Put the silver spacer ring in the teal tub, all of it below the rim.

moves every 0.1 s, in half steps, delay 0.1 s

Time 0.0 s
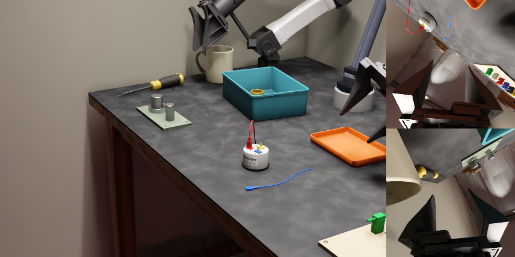C523 R502615658430557456535473410075 L576616523421554473553540426075

hold
R493498490502500499500
R483496475506498498500
R469494451513496494500
R456494428516492491500
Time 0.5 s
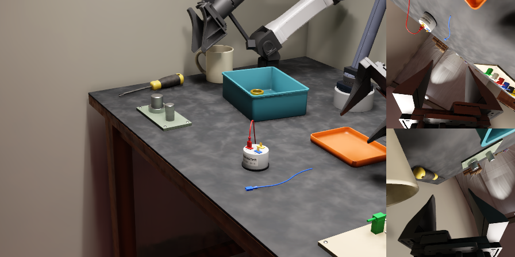C523 R501616655433561458535476410075 L576616523421554473553540426075

R445498409521490488500
R438508399526490485489
R437518390531488481500
R435524387531488481500
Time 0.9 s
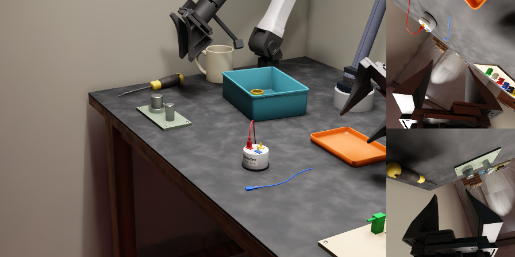C523 R490617637443574464540487409064 L576616523421554473553540426075

R444526393529488482500
R454532405528488484500
R469532427523490484500
R478526447518492488500
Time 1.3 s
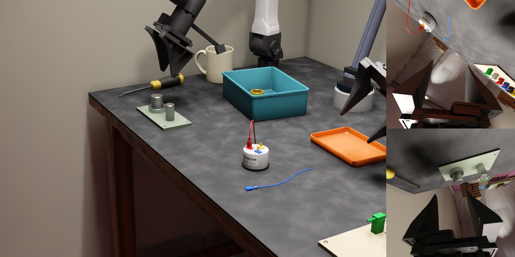C523 R481622618454585474547498412064 L576616523421554473553540426075

R487518467512496492500
R492512481508498497500
hold
R498504494
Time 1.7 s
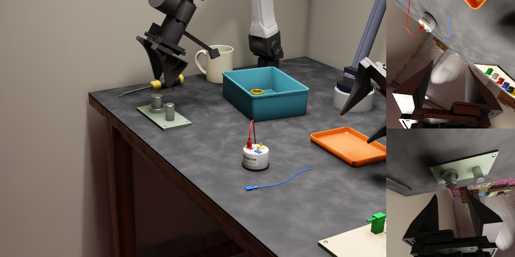C523 R480624615456587477548500412064 L576616523421554473553540426075

hold
hold
R496502498
R489510495500500500500
R482524491499500498500
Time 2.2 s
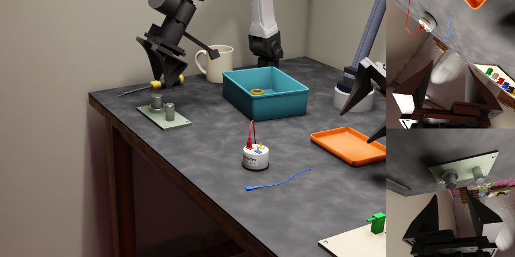C523 R479624615456587477548500412064 L576616523421554473553540426075

R480544489498500494500
R481562494500500493500
R486568500500500493500
R495568503
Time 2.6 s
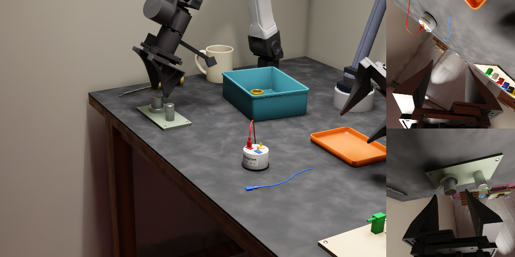C523 R476633614459588476547498412064 L576616523421554473553540426075

R502558506
R503546505502498496500
R502532503
hold
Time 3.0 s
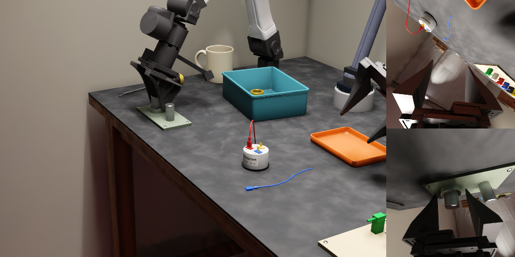C523 R476640614460588476547498412064 L576616523421554473553540426075

hold
R502518506502500496470
hold
hold
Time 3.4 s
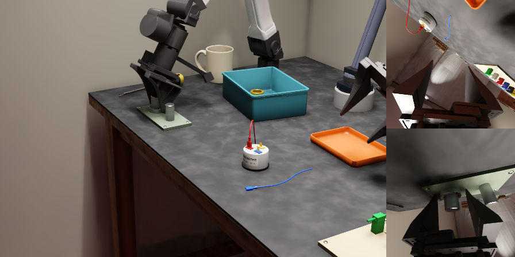C523 R476640614460589477547498412048 L576616523421554473553540426075

hold
R503518505
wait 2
R497486499500500500500
R492454496497500502500
R491430497
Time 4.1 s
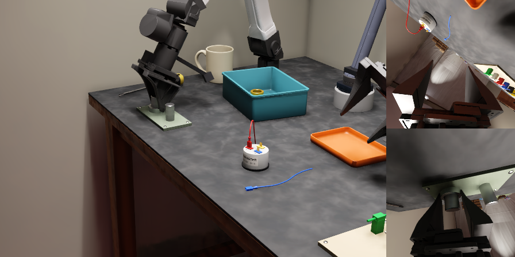C523 R476639614461589477547498412044 L576616523421554473553540426075

R494414495
R501400494
R517396496
R550412509498500501500
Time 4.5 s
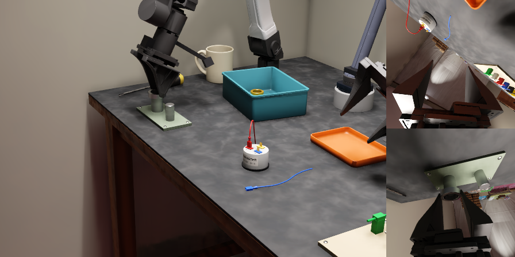C523 R477626614461589476547498412044 L576616523421554473553540426075

R586436519502500499500
R607458521
R617476526
R619490528503502501500
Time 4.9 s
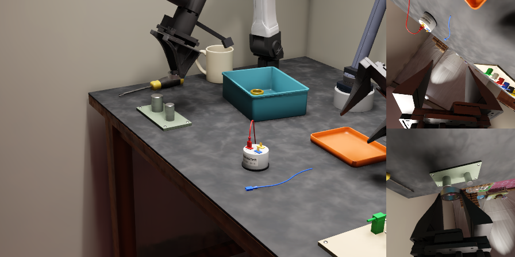C523 R495618617462589476548497412044 L576616523421554473553540426075

R619498528
R619502528
R619502528
R616502527500502500500
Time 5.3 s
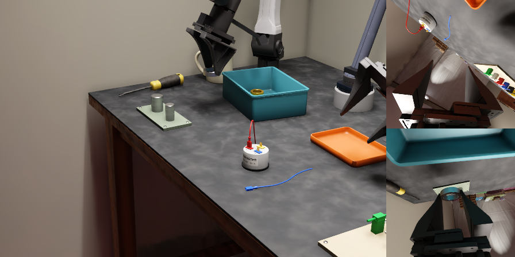C523 R517618621462590477548498412044 L576616523421554473553540426075

R609502527
R595504525
R578504522501502502500
R556504518
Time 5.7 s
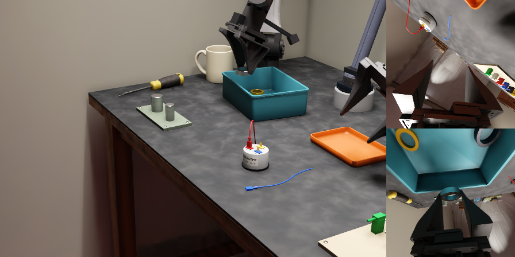C523 R537619625463590477548498412044 L576616523421554473553540426075

R536502514
R520500511
R510500508
hold
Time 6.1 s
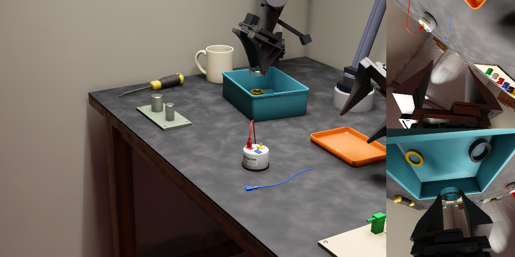C523 R540620626463590478548498412044 L576616523421554473553540426075

hold
hold
R498520504504500499500
R498542504507500495500
R499564503507500493500
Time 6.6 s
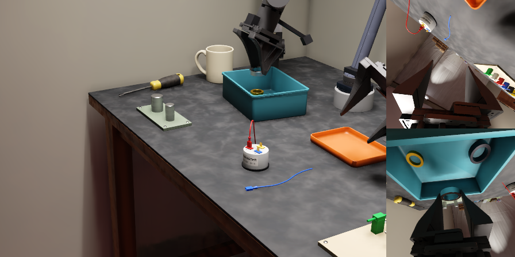C523 R540621626464591479548499412044 L576616523421554473553540426075

R496574501505500494500
R496576501505500494500
R497572499504500495500
R497558499504500495500
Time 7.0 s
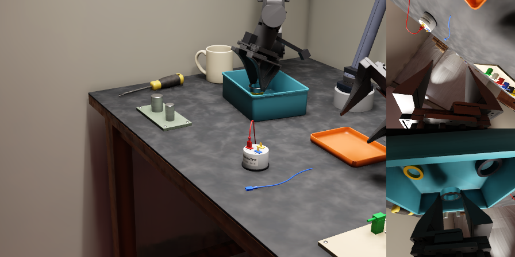C523 R540634627467593483548500412044 L576616523421554473553540426075

R498542501
R498526501
R501518502
hold
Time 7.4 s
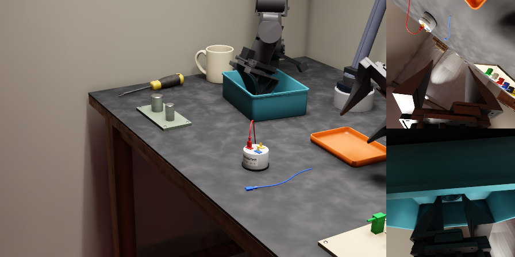C523 R540640626468593484547501412044 L576616523421554473553540426075

hold
R498510501502498499513
hold
hold
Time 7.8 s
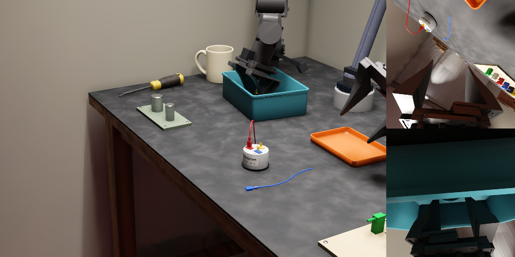C523 R540641627468594484548501412057 L576616523421554473553540426075

R500508500499500498500
R500504500
R501482497497500499500
R498456494496500501500
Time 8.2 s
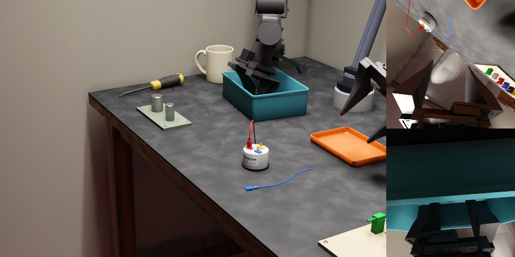C523 R540641627468593484548501412057 L576616523421554473553540426075

R500428493492500503500
R500412490492500506500
R502400496491500508500
R507396503493500507500
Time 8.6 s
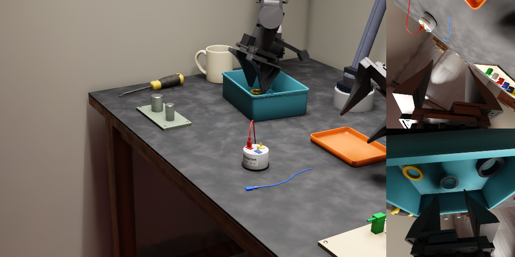C523 R540625626466592481548499412057 L576616523421554473553540426075

R512400507493500507500
R515412507
R513432505496500505500
R508448504496502505500
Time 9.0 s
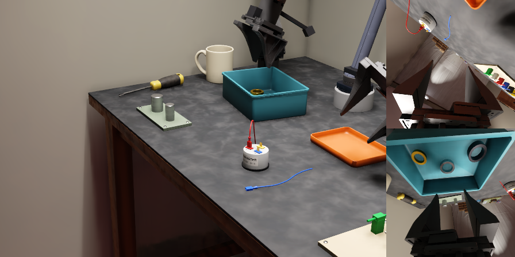C523 R543611627464591479549499413057 L576616523421554473553540426075

R504468502
hold
R500488500
hold
